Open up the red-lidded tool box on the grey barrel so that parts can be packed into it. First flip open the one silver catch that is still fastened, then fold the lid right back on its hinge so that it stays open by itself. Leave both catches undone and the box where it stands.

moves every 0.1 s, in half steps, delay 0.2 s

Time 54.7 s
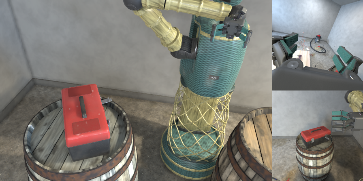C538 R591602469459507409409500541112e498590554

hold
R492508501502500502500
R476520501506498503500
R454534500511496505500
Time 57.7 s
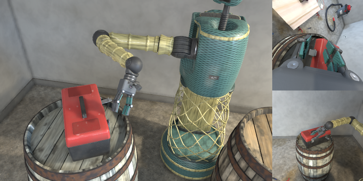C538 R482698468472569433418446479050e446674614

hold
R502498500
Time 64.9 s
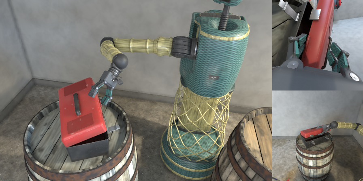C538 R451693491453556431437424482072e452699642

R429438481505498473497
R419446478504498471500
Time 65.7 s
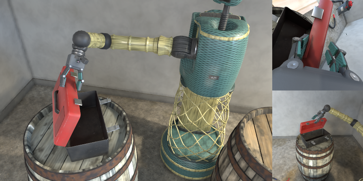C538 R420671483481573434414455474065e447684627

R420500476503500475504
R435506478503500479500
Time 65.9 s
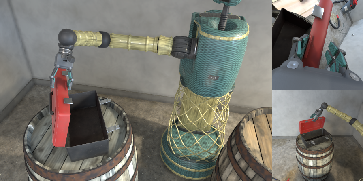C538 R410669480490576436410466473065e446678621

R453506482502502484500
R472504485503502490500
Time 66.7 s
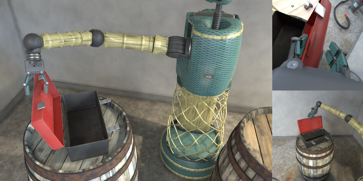C538 R385673475510578438405490472069e446665606

hold
R512482502502500500516
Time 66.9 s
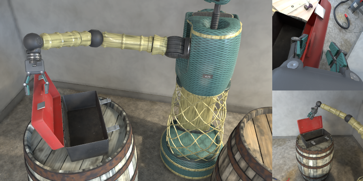C538 R386673474509578438405489472069e446665607

R510464513502500500540
R511446527502500498540
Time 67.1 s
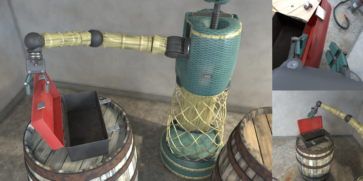C538 R387671475508578438405488472069e446665607

R513434537502498498530
R518434546
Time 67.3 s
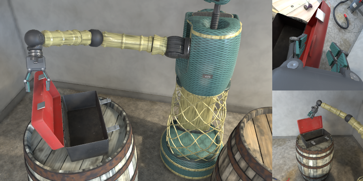C538 R388666477508578438404488473093e446664608

R523442552
R522456546
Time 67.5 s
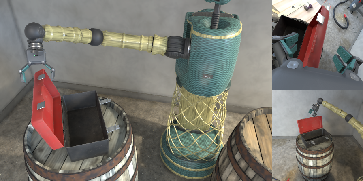C538 R389658482508578438405489472112e446663609

R518470534
R510488515
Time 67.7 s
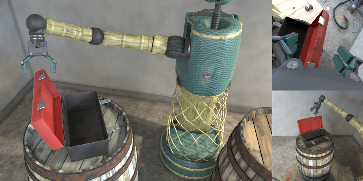C538 R391651488508578438405488473112e446664612

R504500501
hold
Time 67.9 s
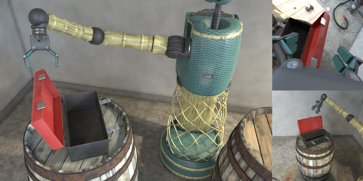C538 R393649491508578438405489472112e446665613

R502504498500500500500
hold
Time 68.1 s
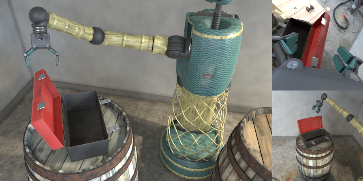C538 R393648492509578439405489472112e446665613

hold
hold
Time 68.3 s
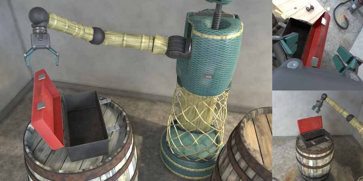C538 R393649492508578439405489472112e446665613

hold
hold
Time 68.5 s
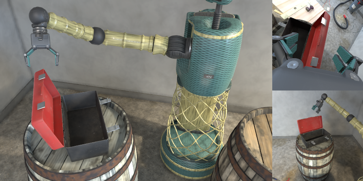C538 R393649492508578438405489473112e446665613

R505504493
hold
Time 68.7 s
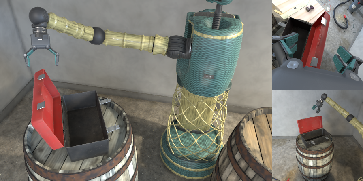C538 R393649492508578438405489473112e446665613

hold
hold
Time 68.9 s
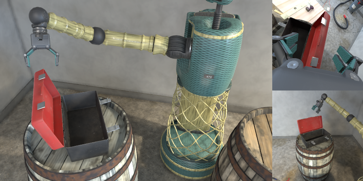C538 R393649491508578438405489472112e446665613

hold
R504502498
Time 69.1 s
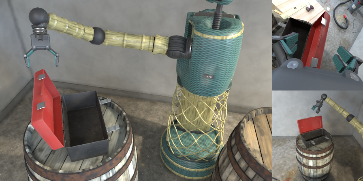C538 R393649491508578438405489472112e446665613

hold
hold
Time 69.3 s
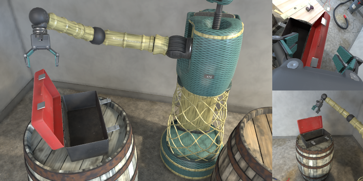C538 R393649491508578438405489472112e446665613

hold
hold
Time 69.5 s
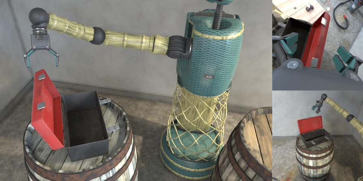C538 R393649491508578438405489472112e446665613

hold
hold
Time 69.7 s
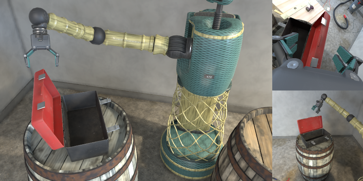C538 R393649491508578438405489472112e446665613

done
